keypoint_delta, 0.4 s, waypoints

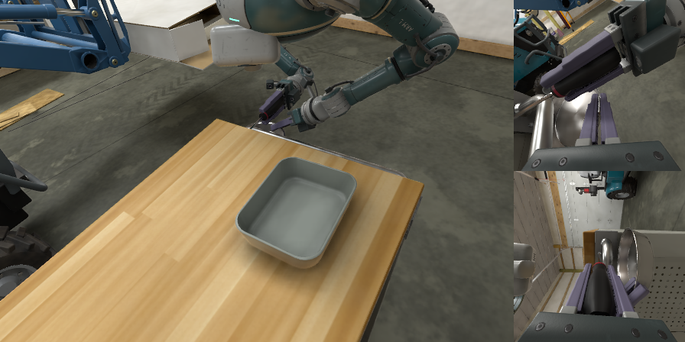R -44 494 738, -56 0 -83, 6 100 -4, 30. L -16 551 754, -67 57 47, 72 35 59, 4. Camera 1395, -9 69 72, 99 14 0

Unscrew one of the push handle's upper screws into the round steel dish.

R498502497515536490484462512 L499500499497497496503500502
